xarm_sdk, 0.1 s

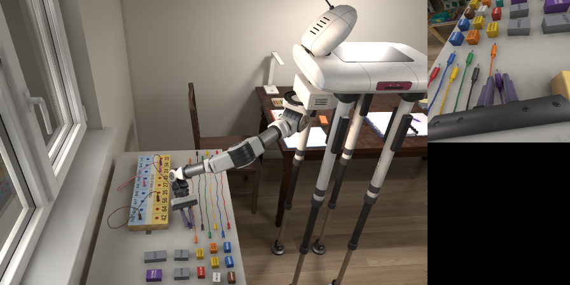R 732 255 776, -22 75 -62, 96 27 -1, 18. Base. Camera 735 1275 1907, -8 -82 -56, -100 8 2
arm.set_servo_cartesian([731.9, 254.7, 775.5, -179.0, -51.5, 104.8])
arm.set_gripper_position(143)
base.move(0.0, 0.0, 0.0)

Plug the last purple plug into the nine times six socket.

arm.set_servo_cartesian([731.8, 254.6, 775.7, -179.1, -51.5, 104.8])
arm.set_gripper_position(4)
